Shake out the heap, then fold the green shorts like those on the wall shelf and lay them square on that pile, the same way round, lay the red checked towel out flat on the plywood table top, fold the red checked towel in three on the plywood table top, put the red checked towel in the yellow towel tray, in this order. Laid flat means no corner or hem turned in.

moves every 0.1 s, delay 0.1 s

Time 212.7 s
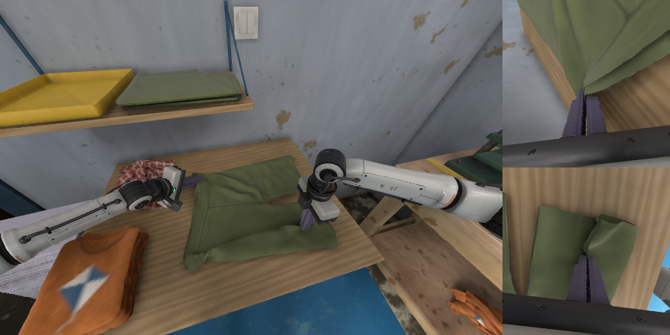C544 R543631315501600499525498403002e610561282 L447628363535557574468582452003e382570253 E494543

R502490492497500500500
R502490493497500499500
R502490493497500499500
R501492494497500500500
R502495496
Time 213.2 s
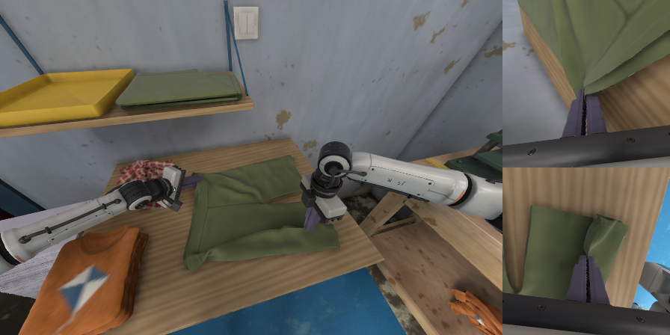C544 R545626311502600493525493403002e611559282 L447628363535557574468582452003e382570253 E494543

R501498498
hold
hold
hold
R501498497499500499500
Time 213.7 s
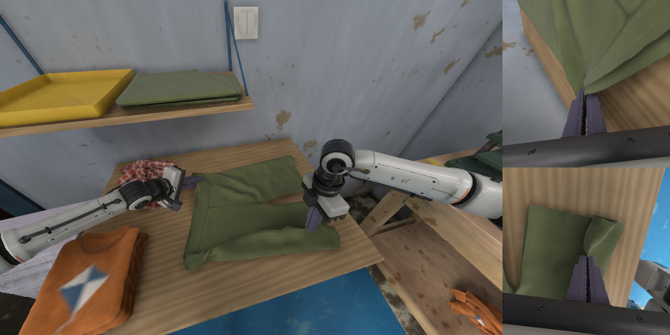C544 R545625309501600492525492404002e612558282 L447628363535557574468582452003e382570253 E494543

R501495494498500499500
R502493490497500499500
R504491487495500499500
R504489484493500498500
R504488482492500497500
